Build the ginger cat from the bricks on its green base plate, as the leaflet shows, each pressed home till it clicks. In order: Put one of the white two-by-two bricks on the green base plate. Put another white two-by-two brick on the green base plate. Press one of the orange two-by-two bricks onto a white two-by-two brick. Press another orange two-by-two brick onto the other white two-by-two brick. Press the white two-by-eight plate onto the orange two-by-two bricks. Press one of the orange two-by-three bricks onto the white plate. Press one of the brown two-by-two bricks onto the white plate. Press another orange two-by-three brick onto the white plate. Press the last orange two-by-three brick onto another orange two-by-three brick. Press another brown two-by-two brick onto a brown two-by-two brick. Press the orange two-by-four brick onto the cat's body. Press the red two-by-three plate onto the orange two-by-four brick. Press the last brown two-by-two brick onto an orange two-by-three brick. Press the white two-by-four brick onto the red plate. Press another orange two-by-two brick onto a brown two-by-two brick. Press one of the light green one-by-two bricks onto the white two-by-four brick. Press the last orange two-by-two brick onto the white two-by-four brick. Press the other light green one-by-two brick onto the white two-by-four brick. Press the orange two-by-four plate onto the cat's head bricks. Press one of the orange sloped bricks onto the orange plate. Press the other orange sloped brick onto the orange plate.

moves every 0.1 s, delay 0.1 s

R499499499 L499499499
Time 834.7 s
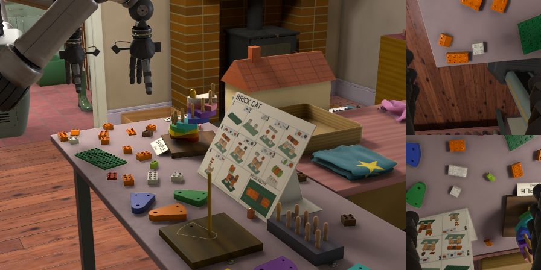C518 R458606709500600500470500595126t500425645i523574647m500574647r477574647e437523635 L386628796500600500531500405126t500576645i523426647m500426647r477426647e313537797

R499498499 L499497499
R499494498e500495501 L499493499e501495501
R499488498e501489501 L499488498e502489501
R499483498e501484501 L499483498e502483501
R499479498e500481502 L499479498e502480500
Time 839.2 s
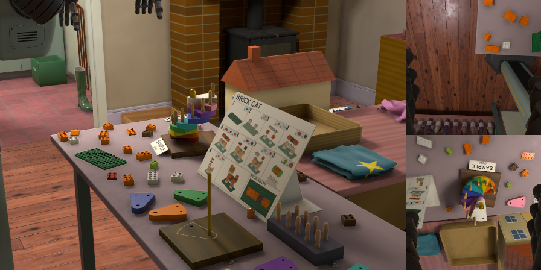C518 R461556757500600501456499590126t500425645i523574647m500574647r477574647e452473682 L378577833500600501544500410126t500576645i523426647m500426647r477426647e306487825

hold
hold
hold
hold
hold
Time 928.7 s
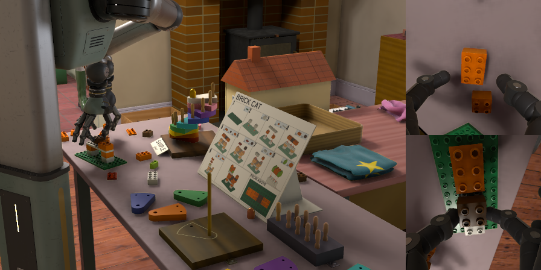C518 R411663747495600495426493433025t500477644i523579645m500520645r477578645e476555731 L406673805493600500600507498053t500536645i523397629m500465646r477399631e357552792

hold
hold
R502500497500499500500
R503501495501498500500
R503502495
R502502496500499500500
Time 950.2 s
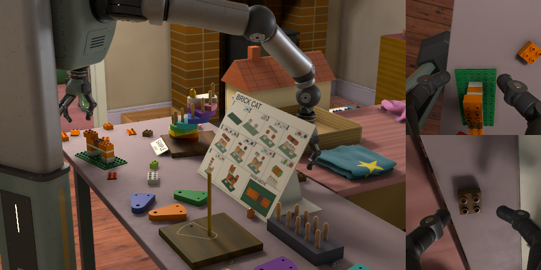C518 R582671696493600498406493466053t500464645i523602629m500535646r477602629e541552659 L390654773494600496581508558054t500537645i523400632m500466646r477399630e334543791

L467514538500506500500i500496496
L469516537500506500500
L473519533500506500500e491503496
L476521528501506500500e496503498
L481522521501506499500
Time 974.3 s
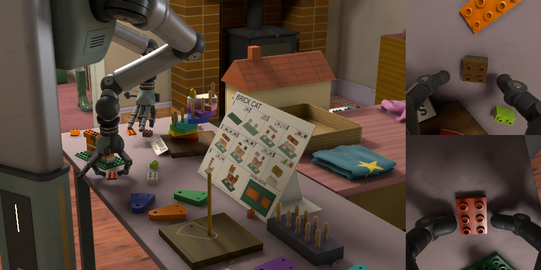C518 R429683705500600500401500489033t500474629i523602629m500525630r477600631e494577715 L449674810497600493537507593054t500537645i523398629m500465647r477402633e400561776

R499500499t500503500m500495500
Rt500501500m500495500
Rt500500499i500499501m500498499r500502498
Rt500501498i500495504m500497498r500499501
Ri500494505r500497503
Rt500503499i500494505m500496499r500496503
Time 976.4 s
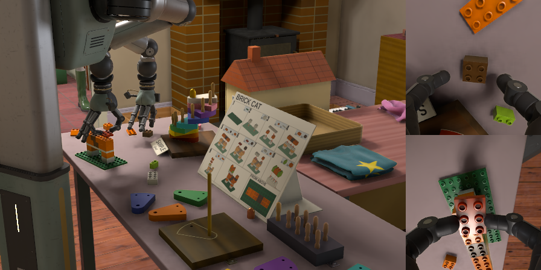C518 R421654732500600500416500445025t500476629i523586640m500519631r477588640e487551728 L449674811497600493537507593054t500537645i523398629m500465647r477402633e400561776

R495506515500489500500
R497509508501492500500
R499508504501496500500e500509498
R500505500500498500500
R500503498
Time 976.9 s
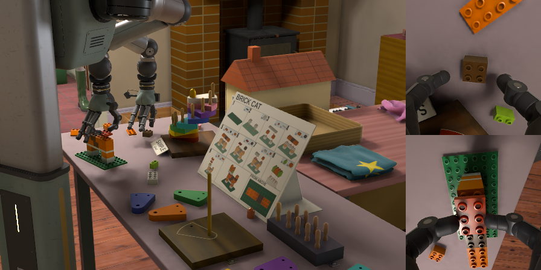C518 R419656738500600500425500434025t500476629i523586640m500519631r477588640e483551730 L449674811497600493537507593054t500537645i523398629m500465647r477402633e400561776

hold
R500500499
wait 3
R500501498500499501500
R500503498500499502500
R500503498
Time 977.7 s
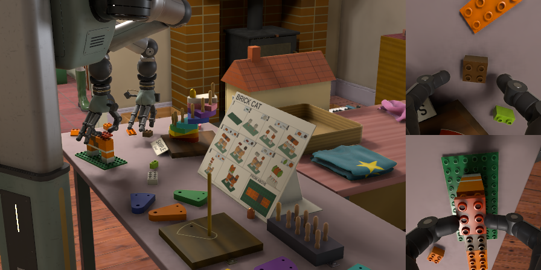C518 R419658738500600500426500433025t500476629i523586640m500519631r477588640e483553729 L449674811497600493537507593054t500537645i523398629m500465647r477402633e400561776

R500502498
R500502499
hold
hold
R499500499r500504497
Rt500501500m500499500r500502499
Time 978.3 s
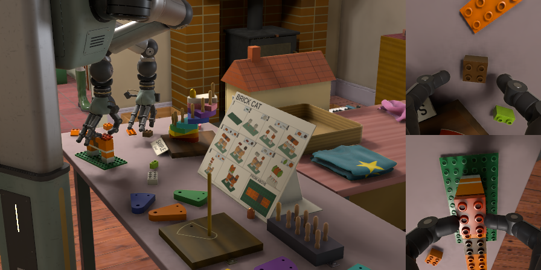C518 R419659738498600500426499432025t500476629i523586640m500519631r477588640e484554729 L449674811497600493537507593054t500537645i523398629m500465647r477402633e400561776

Rt500499500m500501500r500501500
hold
R500498499t500498500m500502500
R500495499t500498500
R500493499t500497500i500505497m500505500r500506496
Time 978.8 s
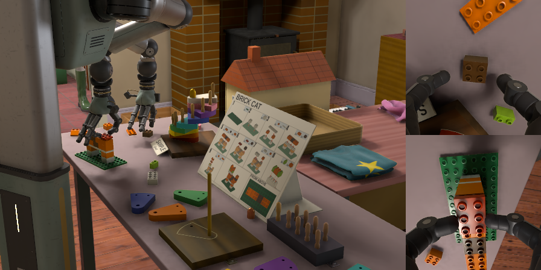C518 R419659738498600500426499432027t500475629i523586640m500520631r477587641e484554729 L449674811497600493537507593054t500537645i523398629m500465647r477402633e400561776

R500493499t500498500i500511493
R500495499t500499500i500512492r500511492
Ri500510493r500506495
Rt500501500i500506495r500505496
Ri500504497r500504497
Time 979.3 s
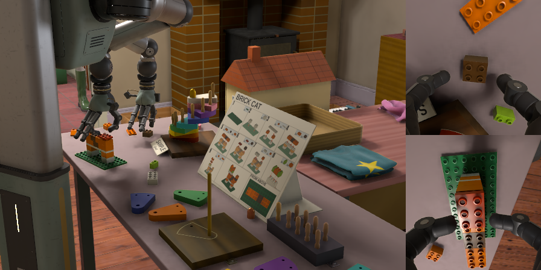C518 R419657738498600500426499432033t500473629i523599632m500524631r477595636e484552729 L449674811497600493537507593054t500537645i523398629m500465647r477402633e400561776

Rt500503500i500503498m500498500r500508493
R501499498t500505500m500495500
Rr500504496
R501500498m500495500
R502500497t500503500m500495500
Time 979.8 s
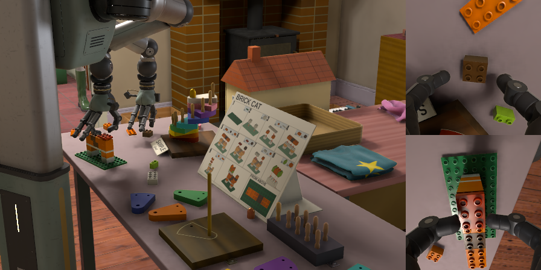C518 R419657738498600500426499432025t500478629i523602630m500520631r477602629e484552729 L449674811497600493537507593054t500537645i523398629m500465647r477402633e400561776

R502500496501499499500m500495500
R502500497t500503500m500495500
R502500497t500503500m500495500
R502499497t500504500m500495500
R501499497t500504500m500495500
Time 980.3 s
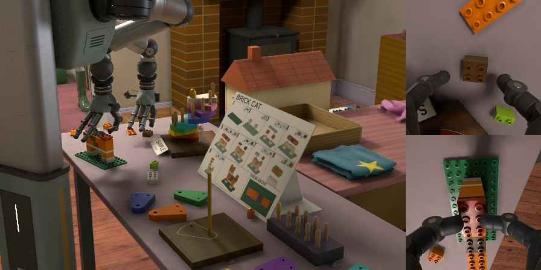C518 R420657737499600500427500432015t500481629i523602630m500513631r477602629e485552729 L449674811497600493537507593054t500537645i523398629m500465647r477402633e400561776

R501500498t500504500m500495500
R501504499t500504500m500495500
R500507499t500505500m500495500
R499509499t500504500m500496500
R500512498t500503501
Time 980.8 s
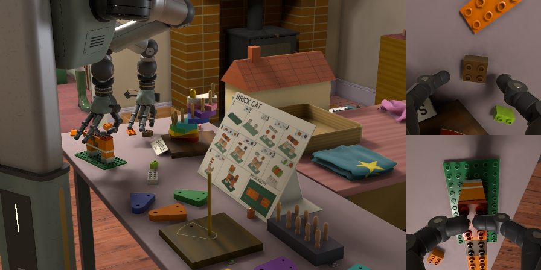C518 R420658736499600501427500432001t500487628i523602630m500506630r477602629e485553728 L449673811497600493537507593054t500537645i523398629m500465647r477402633e400561776

R500512498t500503501
hold
R500508498
R500505498
R500499498t500502503
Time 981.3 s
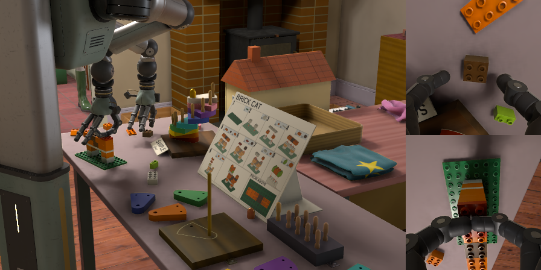C518 R420659737499600501427500432000t500490627i523602630m500504628r477602629e485554728 L449674810497600493537507593054t500537645i523398629m500465647r477402633e400561776

R500493498t500502502
R500486498t500504501
R500481498t500503498m500495497r500499501
R500483498t500508494i500498502m500485490r500496503
R500488498t500513490i500495504m500478483r500494505
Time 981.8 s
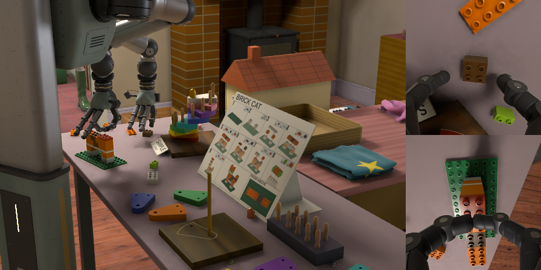C518 R421653736499600501427500432000t500492629i523602630m500505631r477602629e486551729 L449674811497600493537507593054t500537645i523398629m500465647r477402633e400561776

Rt500514490i500492507m500477482r500494505
R500498499r500494505
Ri500494505r500494505
Rt500510493i500493505m500483487r500493504
Rt500507495m500488492r500494504
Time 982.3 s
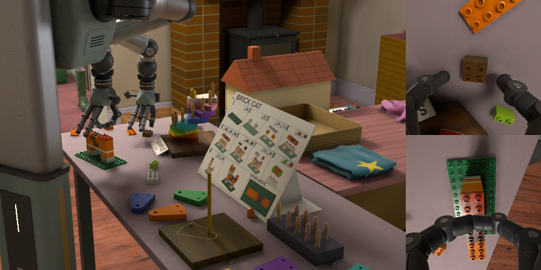C518 R421651736499600501427500432000t500493628i523593637m500504630r477593637e487549729 L449674811497600493537507593054t500537645i523398629m500465647r477402633e400561776

Rt500500503i500499500m500495501r500499501
Rt500478517i500508494m500521517r500506496
Rt500448520i500508494m500549521r500510492
Rt500441514i500514489m500562514r500511491
Rt500449502i500511491m500552501
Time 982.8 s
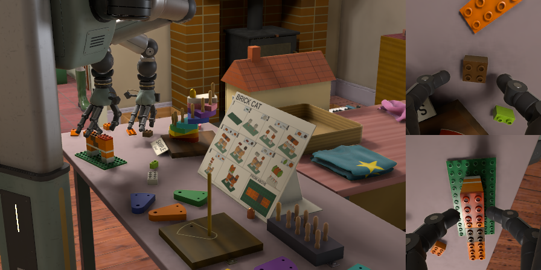C518 R421651736499600501427500432052t500464648i523591639m500534651r477596634e487549729 L449674811497600493537507593054t500537645i523398629m500465647r477402633e400561776

Rt500470495i500510492m500530494r500504497
Rr500502499
Rt500494497m500505498
Rt500500499i500503497m500500499 L499500498t500498500m500502500
R500500499500501500500t500504500m500495500 L500505498t500495500m500505500
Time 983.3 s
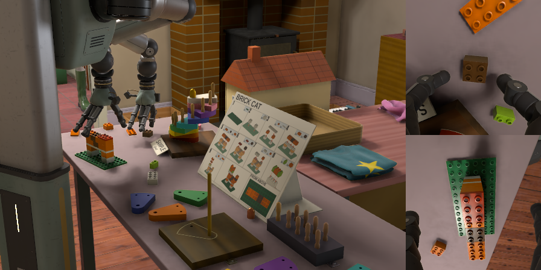C518 R421651736499600501427500432126t500425646i523601631m500575647r477603629e487549729 L449674811497600493537507593054t500537645i523398629m500465647r477402633e400561776

R502500498500502500500t500508500i500501499m500491500 L500510498t500492500m500508500
R505500495500504500500t500510500m500489500 L500511497t500489500m500511500
R507500492500506500500t500510499m500489499 L500509498t500488500m500512500
R511502488500508500500t500508499m500490499 L499506498t500497500m500502500
R515503485499510501500t500507499m500490499 L499501498t500492498i500502502m500511497r500497497
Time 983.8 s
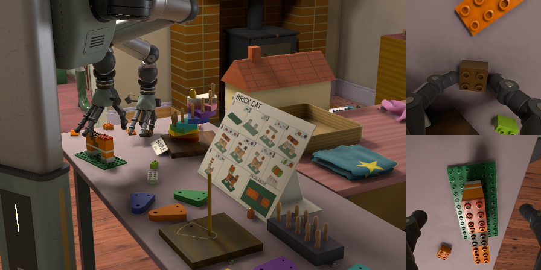C518 R423651734499600500422500438105t500437646i523601631m500560647r477603629e489550728 L449679811497600493537508592030t500525645i523398629m500477647r477402633e404566771

R519503481499510501500t500506500m500490500e523502489 Lt500484494i500506505m500525490r500499499
R523504478499510501500t500507500m500489501e526502486 Lt500475490m500537482r500502502
R527505476500510501500t500507500m500489501e530503482 L498499498t500475489i500506505m500536481r500504503
R529506473499510501500t500508500m500488500 Lt500474489i500506505r500504503
R530506471499510501500t500509500m500489500 L498497497i500507505r500505503
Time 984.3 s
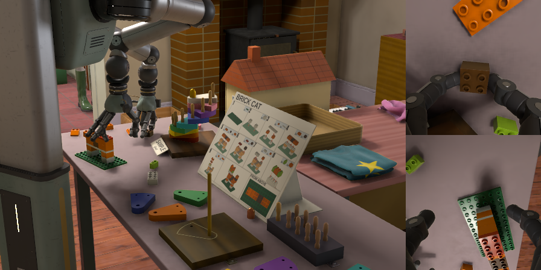C518 R436654723497600499411497454081t500445645i523601631m500545647r477603629e501551721 L449680811497600493537507592025t500523644i523404635m500480646r477406637e405567770

R530507471500510500500t500509500m500496500 L498494497i500507505r500505503
R530508472500510501500t500509500m500496500 L496489497r500505503
R529509473499510501500t500509500 L495484495500502500500i500505503r500506504
R528512474499510501500t500509500 L491478491500504500500
R525515476500510501500t500500499m500494499e526505464 L487474486500505500500
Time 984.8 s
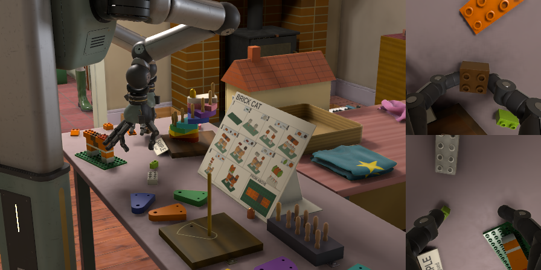C518 R452659708495600499404495472061t500457645i523601631m500536647r477603629e520555705 L448675809497600493539507592025t500523644i523413641m500480646r477414641e400563775

R521516479500510501500t500509498i500499500m500482496r500498502 L482471480500506500500i500503501r500501500
R516517483500509501500t500502500i500502498m500501500r500500499 L477471473500507500500
R512517488500509500500t500504500i500503497m500505501 L472473469500507500500i500503502
R507515492499508500500i500503498e507513479 L468476465499508500500i500505502r500503501
R504512497500506501500t500501500i500503498r500502498e504512482 L467479463499508500500
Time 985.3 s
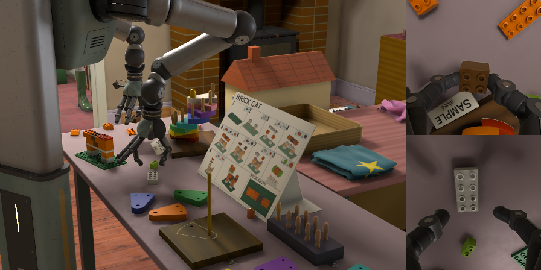C518 R462668699494600499401494489052t500463645i523599632m500533646r477600632e530559687 L437660796496600495550506587025t500523644i523417643m500480646r477416642e379550789

R501508498500504501500i500503497r500502498e503509487 L467481463499507500500i500502501r500505502
R500505499500502500500e501507493 L466482461499507500500i500502501r500504502
Ri500502498 L466484461499507500500e474489504
R499501499i500504497r500502498 L465487461499508501500
R499501500 L466490462500508501500
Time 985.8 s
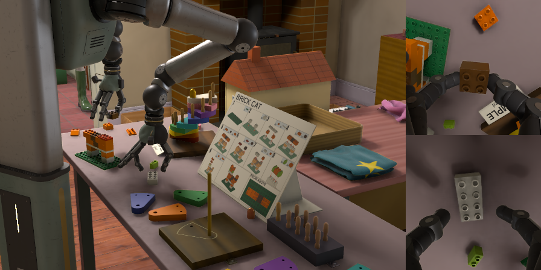C518 R463672698493600499400493494053t500463645i523600632m500534647r477598633e532564681 L419651776496600495561507579025t500523644i523422645m500480646r477422645e360543794

Ri500502498r500505495 L469495465500507500500
L472500468499507500500
Rr500506495 L477505474499506501500
L483509480500506501500
Rr500503497 L490511488500505500500
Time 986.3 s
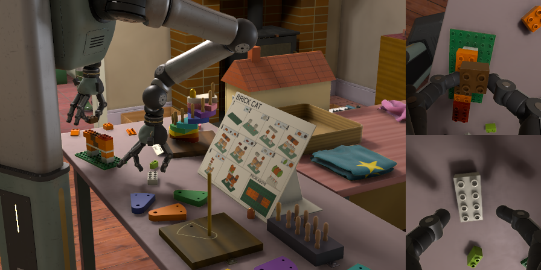C518 R463672698493600499400493494053t500463645i523603629m500534647r477599632e531564681 L404650759495600495571507570025t500523644i523422645m500480646r477422645e351544794

Rr500502498 L495510493
L497507497500501500500
L499503499500501500500
L499501499
hold
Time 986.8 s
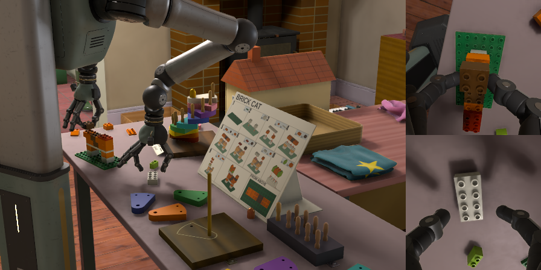C518 R463672698493600499400493494053t500463645i523603629m500534647r477602630e531564681 L402654757495600495574507567025t500523644i523422645m500480646r477422645e351547793

hold
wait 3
L501500500e504498500
Le504498500
hold
hold
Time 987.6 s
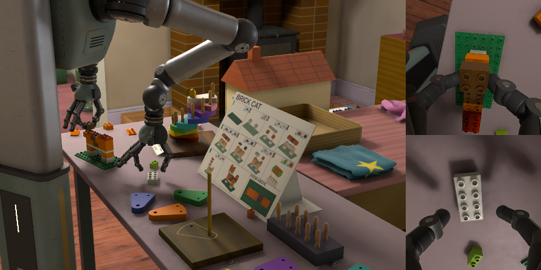C518 R463672698493600499400493494053t500463645i523603629m500534647r477602630e531564681 L402655757495600495574507567025t500523644i523422645m500480646r477422645e351546793

L500502499
L501504499
L501504499
L500503499
L499502499500500499500
L499501499
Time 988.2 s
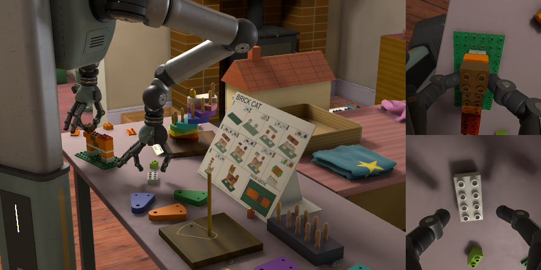C518 R463672698493600499400493494053t500463645i523603629m500534647r477602630e531564681 L402656757495600495574507567025t500523644i523422645m500480646r477422645e352548793

hold
hold
L500504500
L500508500
L500509499
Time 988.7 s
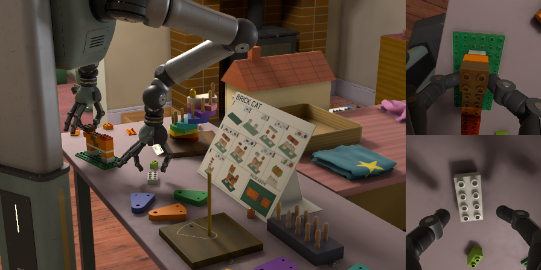C518 R463672698493600499400493494053t500463645i523603629m500534647r477602630e531564681 L402657757496600495574507567025t500523644i523422645m500480645r477422645e351548793

L500508499
L499508499
L499508499
hold
hold
R501506500t500503500m500496500 L499505499t500488496m500520493
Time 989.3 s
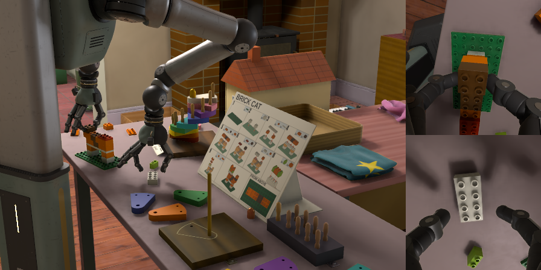C518 R463672698493600499400493494053t500463645i523603629m500534647r477602630e531564681 L403658757496600495574506567024t500521643i523422645m500479645r477422645e351549793

R502512500500499500500t500507500m500493500 L499502499t500501500m500501500
R501512500t500510500m500490500 L499501499m500500501
R500509499t500512500m500489500 L499500499t500501500
R500506499t500512500m500489500 Lm500501500
R499503499t500505500m500495500 Lt500501500m500500499
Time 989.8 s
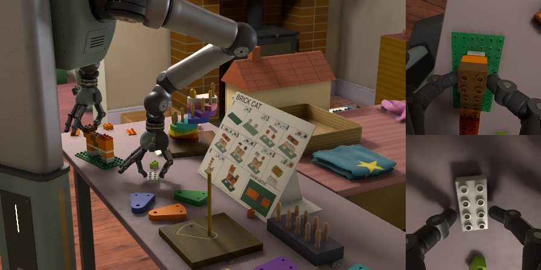C518 R464678698493600499400493494033t500473645i523603629m500524647r477602629e531567681 L403658757495600495574507567029t500523643i523422645m500476646r477422645e351549793

Rt500501500m500499500 L499498499t500505500i500498499m500496499r500498499
Rt500509497i500497502m500485494r500498502 L500496499t500512501i500487493m500490500r500487493
Rt500519493i500494505m500471487r500494505 L500491500500502500500t500514501i500484490m500489501r500484491
Rt500526488i500494505m500462479 L501487503500504500500t500510501i500484490m500492501r500484490
R499498499i500494505m500464481r500494505 L502485509500507500500t500505501i500487491r500487491
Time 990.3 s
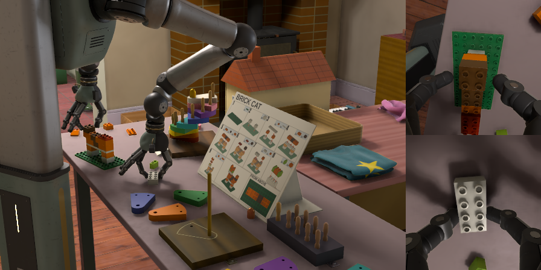C518 R464678699493600499400493494025t500476645i523599632m500520646r477599632e531567680 L403655757495600495575507565049t500534644i523410639m500467646r477410639e351548793

R499496499t500526489i500494505m500463481r500494505 L504487515500510500500i500490493r500491493
R499491501500498500500i500493505r500493505 L506495525500513500500i500494495r500494495
R497485502500496500500i500493504m500463480r500493505 L508504534500516500500e504492501
R493478506500494500500i500493504 L509514539500517500500r500498498e507496501
R488474511500492500500i500493504r500496503 L510522541501517500500i500497497
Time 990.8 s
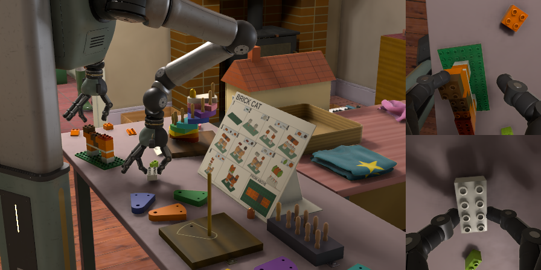C518 R463673699493600499401493490025t500477644i523589639m500520646r477590639e531565681 L406653771494600496589507546054t500537645i523400631m500465646r477398630e351542794

R481471516500490500500i500493504 L509527536501517500500
R475470520500489500500i500493504r500499500e481484541 L507528529500517499500
R470470525500488500500 L504527520500516499500
R466472529500488499500i500496502r500502499 L503524513501515499500
R464475531500488499500 L502518507501511500500
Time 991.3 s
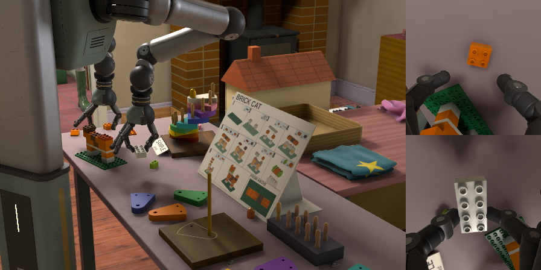C518 R450658711493600498405493470025t500477644i523580644m500520646r477584643e523558699 L410668787493600498598507516054t500537645i523400631m500465646r477397629e358547793

R464478531500488500500 L501511502501507500500
R463480532500488500500e463484535 L500506499501505500500
R463484532500488500500e460475535 L500503499
R464489531500488500500e460478530 L500501499
R468496527500488500500e465491521 L499501499
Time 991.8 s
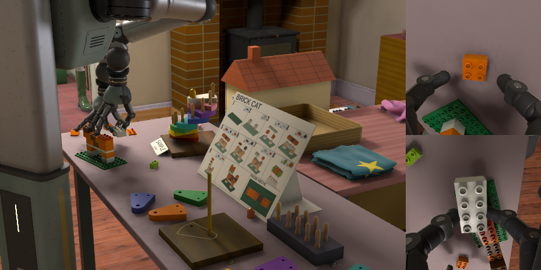C518 R430647728494600496414493449025t500477644i523578645m500520646r477587641e503548721 L410673789493600500600507506054t500537645i523400631m500465646r477397629e362550792

R475502521501489501500e473500513
R482508515501490501500e479502509
R490510509500493501500e486505505
R495509504500495500500
R499506501
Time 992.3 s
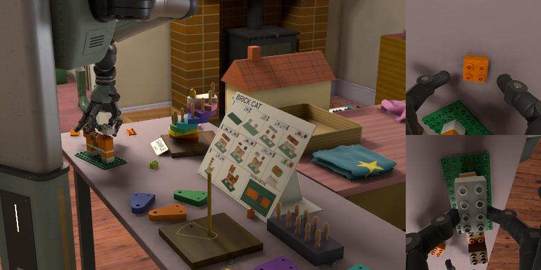C518 R419650738495600495425492435025t500477644i523578645m500520646r477587641e488547729 L410674789493600500600507506054t500537645i523400631m500465646r477397629e362550792

R500504499501499500500
hold
hold
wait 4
R501499498
hold
